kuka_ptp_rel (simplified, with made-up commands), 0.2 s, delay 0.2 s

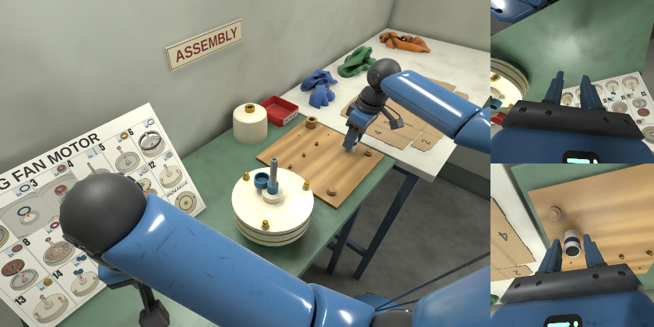R joints 16 -2 96 2 -88 -16, 438 -308 52, 12 0 -99, 0 100 0, 42. L joints 23 3 112 7 -111 -50, 440 340 176, 13 -7 -99, 50 87 0, 34. Torso joints 788. Base. Camera 198 372 618, 51 -49 -71, -72 -70 -3

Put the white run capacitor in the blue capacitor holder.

R: PTP_REL {A1 -0.25, A2 -0.12, A3 0.00, A4 -0.41, A5 0.41, A6 0.21}
R: GRIP(1.8)
